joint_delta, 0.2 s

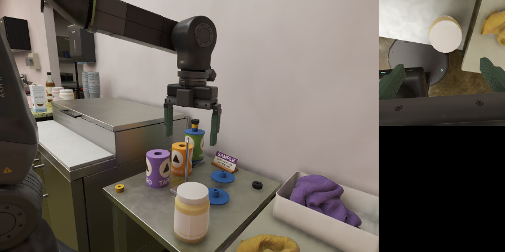R joints 30 9 89 0 81 -30, 347 -240 285, 0 0 -100, 0 -100 0, 110. Torso joints 318. Base. Camera -89 -456 438, 86 43 -26, 46 -89 4

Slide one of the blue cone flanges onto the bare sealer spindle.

R501498492500509500500 T475 B500500500
